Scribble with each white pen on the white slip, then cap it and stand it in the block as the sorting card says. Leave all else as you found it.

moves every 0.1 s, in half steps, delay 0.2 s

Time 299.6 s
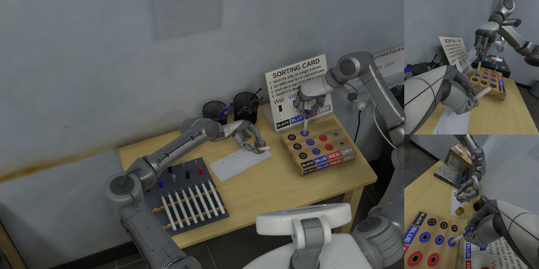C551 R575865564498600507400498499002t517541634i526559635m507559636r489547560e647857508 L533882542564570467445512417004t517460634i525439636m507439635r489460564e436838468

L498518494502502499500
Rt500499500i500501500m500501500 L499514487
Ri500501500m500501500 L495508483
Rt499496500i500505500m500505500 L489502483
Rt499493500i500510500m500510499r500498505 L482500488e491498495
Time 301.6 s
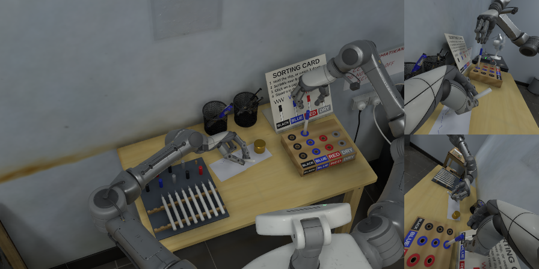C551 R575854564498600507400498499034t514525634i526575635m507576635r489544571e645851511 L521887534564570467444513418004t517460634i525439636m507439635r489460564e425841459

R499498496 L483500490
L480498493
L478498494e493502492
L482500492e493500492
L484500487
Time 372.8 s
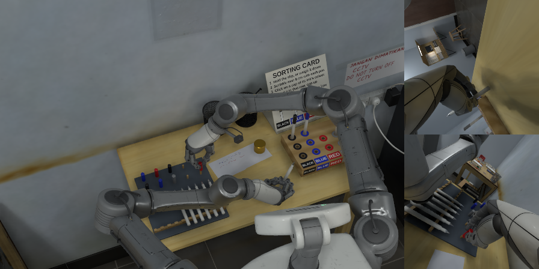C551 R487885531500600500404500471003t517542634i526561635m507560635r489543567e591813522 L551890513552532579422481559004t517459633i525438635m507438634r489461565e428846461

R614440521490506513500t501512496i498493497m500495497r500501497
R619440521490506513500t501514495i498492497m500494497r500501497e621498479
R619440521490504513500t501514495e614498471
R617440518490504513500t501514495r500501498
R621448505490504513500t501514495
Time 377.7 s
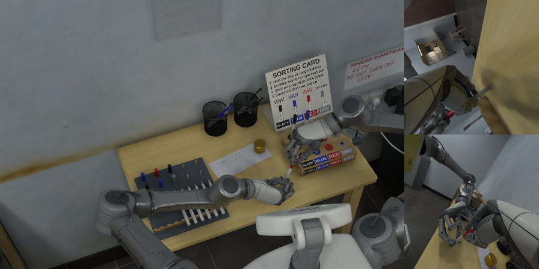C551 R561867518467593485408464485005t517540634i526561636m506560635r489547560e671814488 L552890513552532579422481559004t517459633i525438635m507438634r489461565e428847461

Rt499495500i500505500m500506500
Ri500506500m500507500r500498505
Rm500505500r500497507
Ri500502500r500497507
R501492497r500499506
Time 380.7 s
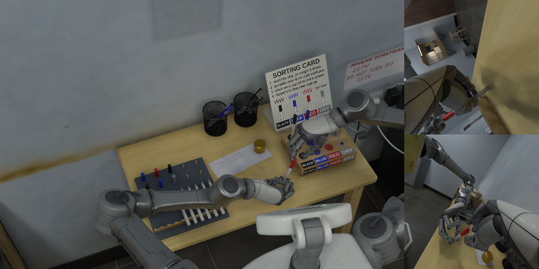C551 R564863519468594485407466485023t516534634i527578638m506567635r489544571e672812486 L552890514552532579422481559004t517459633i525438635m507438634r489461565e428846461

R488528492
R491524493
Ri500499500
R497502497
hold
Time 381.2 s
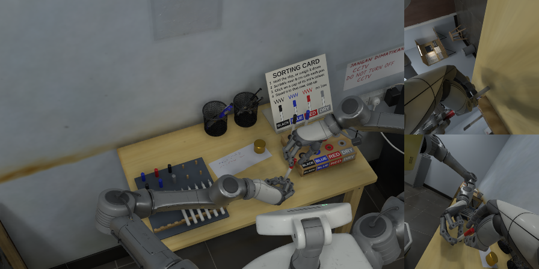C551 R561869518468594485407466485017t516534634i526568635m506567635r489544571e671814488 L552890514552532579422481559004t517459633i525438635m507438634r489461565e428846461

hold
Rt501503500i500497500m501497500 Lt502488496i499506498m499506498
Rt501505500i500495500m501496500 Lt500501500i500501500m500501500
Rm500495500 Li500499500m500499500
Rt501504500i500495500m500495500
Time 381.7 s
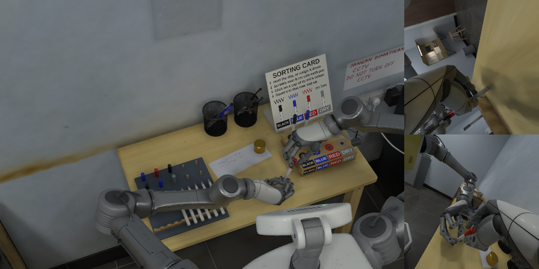C551 R561869518468594485407466485014t516536634i526566635m507566635r489544571e671814488 L552890514552532579422481559005t517459633i525438635m507438634r489461565e428846461

Rt501504500i500495500m500495500 Lt500499500i500498500m500499500
Rt501504500i500495500m500495500 Lt500500499m500499500
Rt500499500i500494500m499500500 Lt500502500i500497500m500497500
Rt501506498i499498499m500497499r500500499 Lt500502499i500498500m500498499
Rt501513496i498496498m500495497r500500497 Lt500502500i500499500
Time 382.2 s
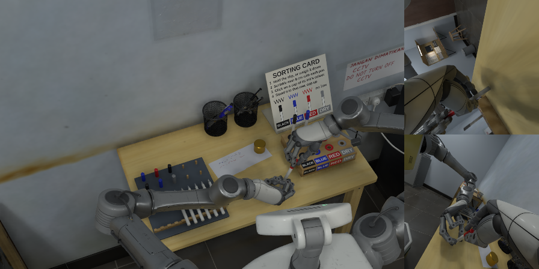C551 R561869518468594485407466485004t517539635i526559636m507560636r489544571e671814488 L552890513552532579422481559009t517461633i525435635m507436635r489461565e428846461

Rt502516494i498496497m500494496 Lt500502501i500499500m500499500r500498503
Rt501512496i499496498m499495497r500500497 Lt499503501r500498504
Rt501510497i499495498r500500497 Lt499503501m500498501r500497504
Rt501509497r500500497 L494492491i500499500r500498503
Rt500509497i498494498m500495498r500500497 L487484477t500501501
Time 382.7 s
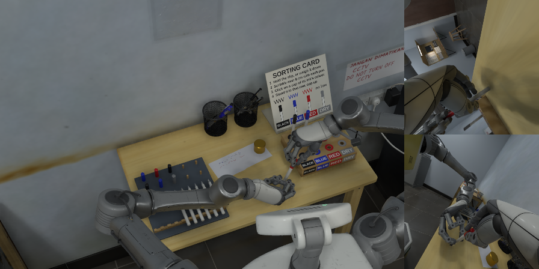C551 R561869518468594485407466485002t517542634i526559635m507560635r489544568e671814488 L552890513552532579422481559015t516465633i525433635m507433634r489459568e428846461

R505490502t500509497r500501497 L471474471493496499500
R513476512t500509497r500501497 L452466472479488496500r500499501
R515458516503504492500t500510497r500501497 L437460478463478493500
R505438513510512477500t500510497r500501497 L426458487449470490500
R497426514515518462500t500510497 L415462491439466488500
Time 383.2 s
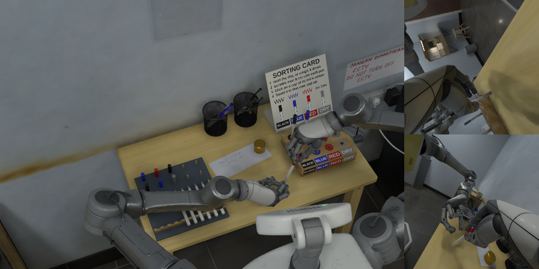C551 R563866520469594485407467485002t517542634i526559636m507560635r489545563e671813488 L544884508548539578418489556018t516466634i525432635m507432635r489457571e423840457

R496422521517524452500t500512496i499493498m500494498r500501499 L406466491436464487500
R517438547514522460500t501514495i498492497m500494497r500501499 L395478486439464488500
R552466576509512479500t501514495m500493497 L389492480442466489500
R579488593t501514495 L383504476444468490500
R587498599t500514495e498508505 L383512472448472493500
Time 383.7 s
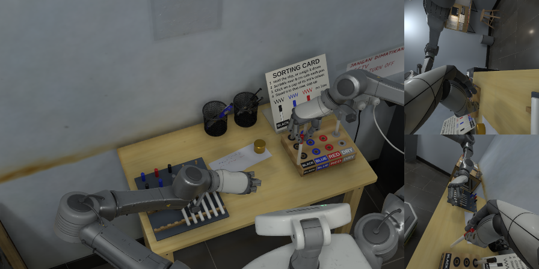C551 R567850529498600500400498500001t517542634i526559636m507560635r489546560e666801489 L518878504532574559405522524018t516466634i525432635m507432635r489456571e410820442

R577500594t500514495 L380516471449472492500
R566502588t500514495 L378518471451472492500
R547510567t500514495 L381518472454474493500
R525522540t500514495 L391520475457476494500
R509524516t500514495 L418524479466482496500
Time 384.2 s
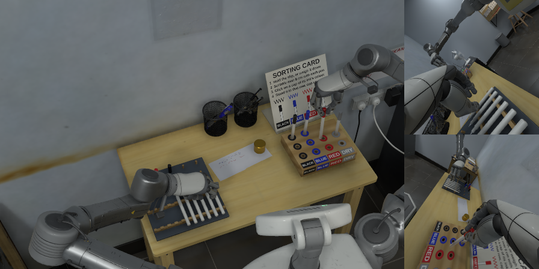C551 R587850554499600500400499500002t517542634i525559636m507560635r489546560e665803490 L487882496528592528407533485018t516466634i525432635m507432635r489456571e402808420

R502514506t500512496i499493497m499494497 L452532487480490497500
R500504500t499509497i499494498m499496498 L478530494489496500500
Rt499509497i499495498 L492518497
Rt499509497
R501498497t499509497 L501500497
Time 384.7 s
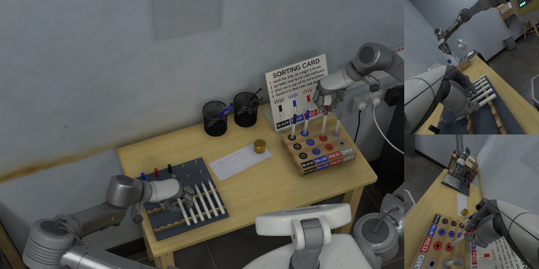C551 R589854558499600500400499500002t517542634i526559635m506560635r489546560e664805492 L472889492530595511411532467018t516466634i525432635m507432635r489456571e400806414

Rt499509497 L499500498
Rt499509497 L499500498
Rt499509497
Rt499509497
Rt499509497
R500498496t499509497 L499504498t500498500i500502500m500502500
R504498494t499509497 L499518498t501493498m499502499r500500499
R506500493t499509497 L499524496t500499500i501500500m499500500r500501500
R505502496t499509497 L499524496t500497499i500501500m500501500r500501500
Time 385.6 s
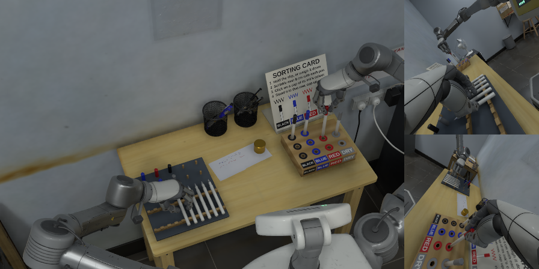C551 R589854558499600500400499500002t517542634i526559635m506560635r489546560e664805492 L472890492529595511411531468017t516466634i525433635m507432635r489456571e400806414

R501504497t498509497 L499518498t501490497i499505499m500505499r500500498
R499504498t498509497 L499514498t500502501i500501501m500501501r500499500
R499504498t498509497 L499510498t500496499i500502499m500502499r500499499
Rt498509497 L499508498t499507502i501498500m500498501r500500501
R499502496t498509497 L499506498
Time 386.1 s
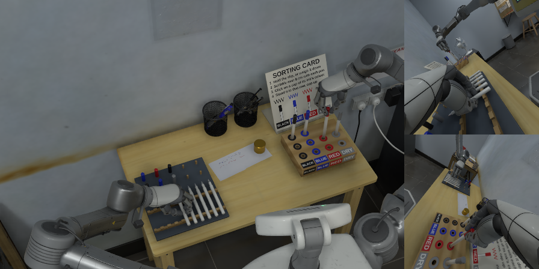C551 R590855557499600500400499500002t517542634i526559635m506560635r489546560e665805492 L472895491529595511411531468006t517458633i525436635m507436634r489457570e400810416

R499502496t498509497 Lt499507502i500499501
R499502498t498509497 Lt499508502m500499501r500500501
R500504500t498509497 Lt498509502
R499506498t498509497 Lt498510502m500498501
R499506498t498509497 Lt498511502
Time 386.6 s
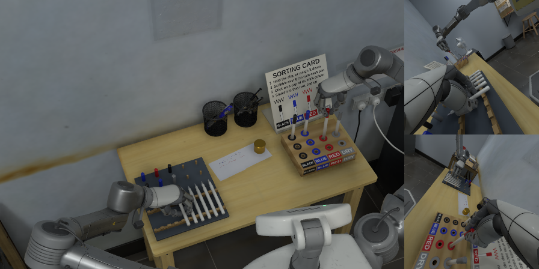C551 R590856557499600500400499500002t517542634i526559635m506560635r489546560e665806492 L472896491529595511411531468009t517460633i526434636m507435635r489457571e400811416

R499504498t498509497
Rt498509497 Lt498512503
Rt497509497 Lt498513503m501498502
Rt497509497 Lm501497502
Rt497509497 L499506498t497514503
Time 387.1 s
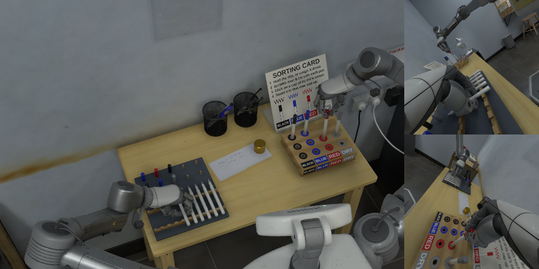C551 R590858557499600500400499500002t517542634i526559635m506560635r489546560e665806492 L472896491529595511411531468009t517461633i525435636m507435635r489456572e400811416

Rt497509497 Lt498509503i500502500m500501501
R500502500498500501500t497509497 Lt500501501i500505500m500505500
R501506502t497509497 Lt500498501i500506500m500506500
R501510504498500501500t497509497 Lt500497500i500502499m500502499
R501510502498500501500t497509497 Lt500501500i500504499m499504498
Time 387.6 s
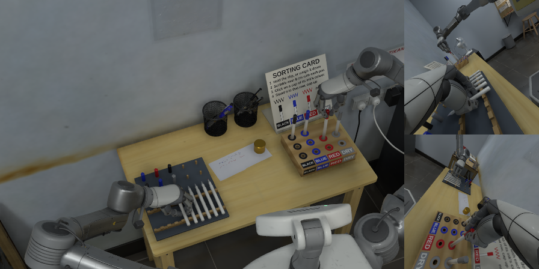C551 R590858557499600500400499500002t517542634i526559635m506560635r489546560e665806492 L472896491529595511411531468009t517461634i526436636m507436636r489456572e400811416

R500510500498500501500t497509497 Lt501491497i498509497m499509496r500500498
R500510500t497509497 Lt502481492i497515495m499515493r500500497
R499512498t497509497 Lt503472487i496518492m499518491r500500497
R499514498t496509497 Lt503473487m498517491r500500497
R499514498t496509497 Lt503473488r500500497
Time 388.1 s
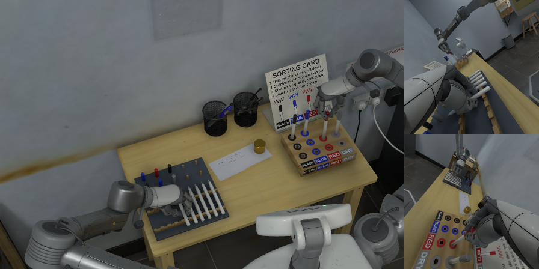C551 R590861558498600498400498500002t517542634i526559635m506560635r489546560e665808493 L472896491529595511411531468005t517459634i526438636m507438636r489456570e400811416

R499512498t496509497 L499502498t503474488r500500497
Rt496509497 L500484500t503474488i497517493r500500497
Rt496509497 L505462502497498499500t502473488r500499497
R499498496t496509497 L534448521490494496500t502473488m500516492r500499497
Rt496509497 L568452541479490491500t503472487r500499497
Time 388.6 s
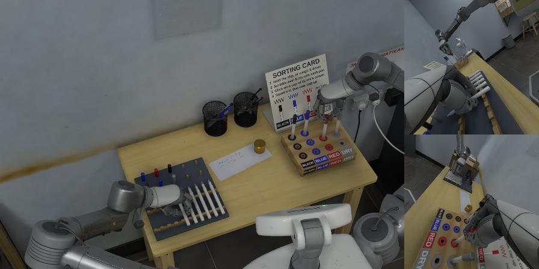C551 R590865558498600498400498500002t517542634i526559635m506560635r489546560e665809493 L472895492529595511411531468004t517458633i526438636m506438636r489456565e400810416

Rt496509497 L596460561474486489500t502472487
Rt496509497 L606464571471484488500t502472487r500499498
Rt496509497 L610464574469482487500t502472487e569482608
Rt496509497 L610466576468482485500t502472487r499498499e573486602
Rt496509497 L609468577471482486500t502472487e580492597
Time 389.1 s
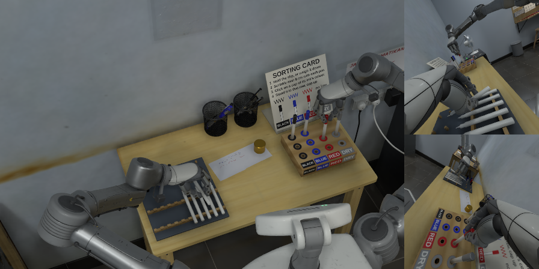C551 R590865558499600498400499500002t517542634i526559635m506560635r489546560e665809493 L490884503536593496417530454004t517459634i527439635m506439636r489455561e409803433

Rt496509497m500497499 L608468580471482486500t502472487
Rt496509497 L604470581471480486500t502472487
Rt496509497 L599476581470480484500t502472487
Rt496509497 L585498571472482485500t502472487
Rt496509497 L565522560473484487500t502472487
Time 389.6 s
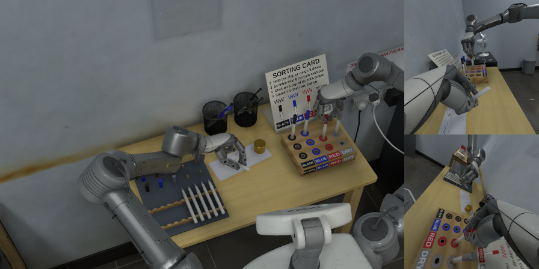C551 R590865558498600498400498500002t517542634i526559635m506560635r489546560e665809493 L519875524549583476429523433004t517459634i527439635m506439636r488453560e431800458

Rt496509497 L539540543478486489500t502472487
Rt496509497 L519544525485488491500t502472487
Rt496509497 L504532511493492494500t502472487
Rt496509497 Lt502472487m499515492
Rt496509497 Lt502472487
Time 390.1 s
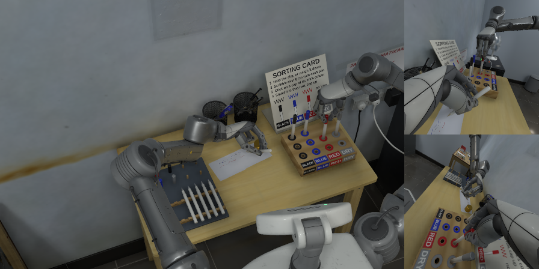C551 R590865558498600498400498500002t517542634i526559635m506560635r489546560e665809493 L535880538561571465440513421004t517459634i527439635m506439636r488453560e447809471

Rt496509497 Lt502472487
Rt496509497 Lt502472487
Rt496509497 Lt502472487
Rt496509497 Lt502472487i495517493
Rt496509497 L497498497t502472487
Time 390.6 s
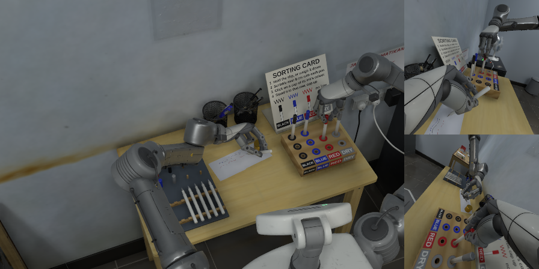C551 R590865558498600498400498500002t517542634i526559635m506560635r489546560e665809493 L535882539563570465441513420004t517459634i527439635m505439636r488453560e447811472

Rt496509497 Lt502472487
Rt496509497 Lt501472487m501514493
Rt496509497 Lt501472487
Rt496509497 Lt501472487
Rt496509497 Lr500503502
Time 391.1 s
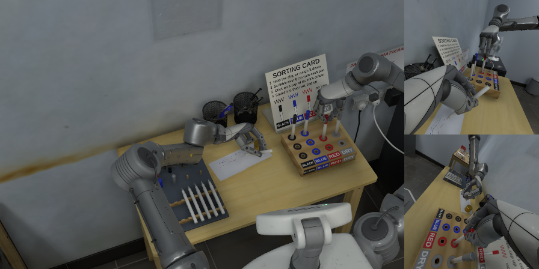C551 R590865558498600498400498500002t517542634i526559635m506560635r489546560e665809493 L535882539563570465441513420004t517459634i524438636m507439635r488453560e446811471

Rt496509497
Rt496509497 Lr500503502
Rt496509497 Li498517493r501503502
Rt496509497
Rt496509497 Lr501503502
Rt496509497
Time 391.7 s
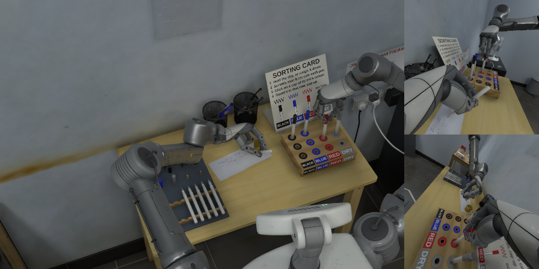C551 R590865558498600498400498500002t517542634i526559635m506560635r489546560e665809493 L535882539563570465441513420004t517459634i525439636m508439636r489457563e446811471

Rt496509497
Rt496509497
Rt496509497
Rt496509497
Rt496509497
Rt496509497
Rt498505498i499497499m500498499 L499502498
Rt500501500i500499500m500499500 L499512498498502501500
Rt500499500i500501500m500501500 L500518496
L501520491
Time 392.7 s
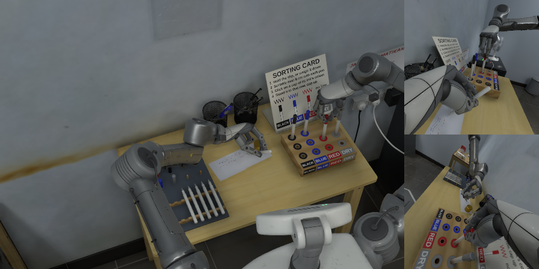C551 R590865558498600498400498500002t517541634i526559635m506560635r489546560e665809493 L535882539563570465441513420004t517459634i526439635m509439636r490460565e446811472

Rt500499500i500501500m500501500 L497516486
Ri500501500m500502500 L491508482
Rt499496500i500505500m500505500 L487500484
Rt499492500i500509500m500509500r500498505 L483498490
Rt498490500i500511500m500510500 L480498493
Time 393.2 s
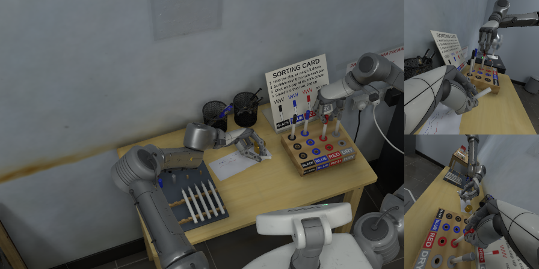C551 R590865558498600498400498500006t517539634i526561636m506562636r489546560e665809493 L534887537562570464440512421004t517459634i526439635m509439636r490460565e445814472

R499498498t498490500i500510500m500510500r500500507 L479500496
R499492498r500499506 L482500492
R499478498m501503500r500499505 L484500487
R499466498r500499504 L486498482
R499460496 L487498479
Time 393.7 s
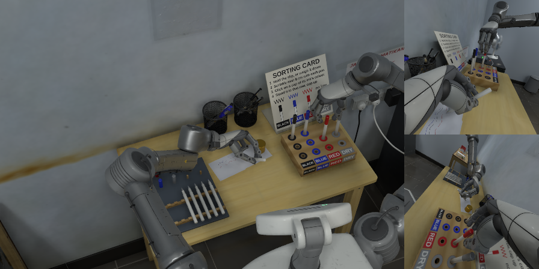C551 R590865558498600498400498500031t515527634i526574636m506575636r489545567e665809493 L530887535562570464440512421004t517459634i526439635m509439636r490460565e442813470

R499462496r500500501 L487498484
R499464498 L483498490
R499472498 L480500493
R499484498 L479500496
L480500493
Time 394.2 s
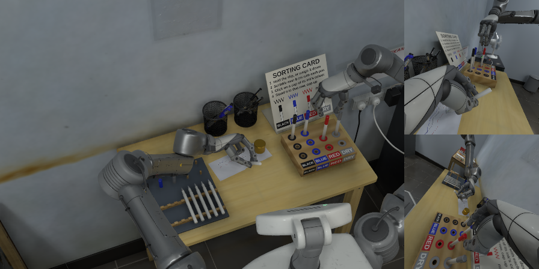C551 R590856558498600498400498500033t515526634i526575636m507576636r489544571e665806492 L526887532562570464441512421004t517459634i526439635m509438636r490460565e438812467

L484500487
L486500482
L488498481
L485498484
L483498490
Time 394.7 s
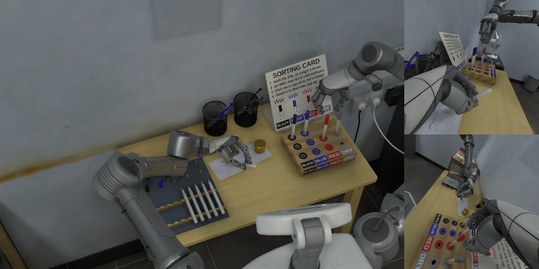C551 R590854558498600498400498500033t515526634i526575636m507576636r489544571e664806492 L522887529562570464441512421004t517459634i526439635m509438636r490460565e435812465

L480500493
L479500496
L480500493
L484498487
L487494484
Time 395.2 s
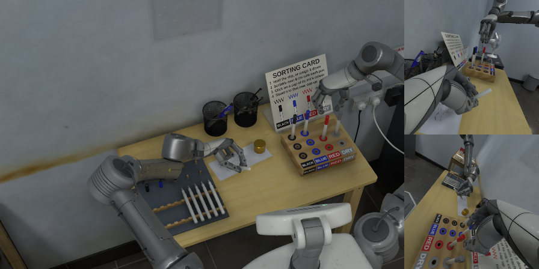C551 R590854558498600498400498500033t515526634i526575636m507576636r489544571e664806492 L517887527562570464441512421004t517459634i526439635m509438636r490460565e432811462

L487488488
L490478491
L500466485
L508460477
L511462474
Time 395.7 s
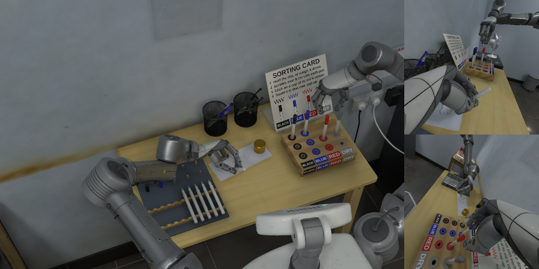C551 R590854558498600498400498500033t515526634i526575636m507576636r489544571e664806492 L514885525562570464441512420004t517459634i526439635m509439636r490460565e429809459

L510472477
L505484485
L501492493
hold
hold
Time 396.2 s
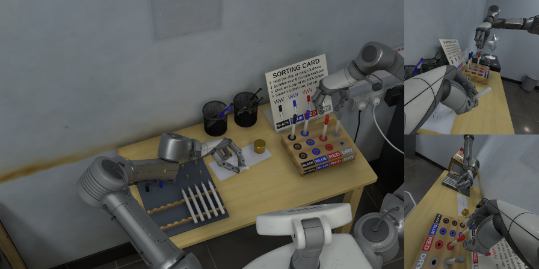C551 R590854558498600498400498500033t515526634i526575636m507576636r489544571e664806492 L516877520562570464441512420004t517459634i526439635m509439636r490460565e427803456

hold
Rt501504500i500496500m500496500 L507494495512506502500
Rt500505499i499498499m500498499 L517490493526512505500
Rt501510498i499495499m500495498r500500498 L524486490541518510500
Rt500501500i500499500m500499500r500499500 L532484487553524513500
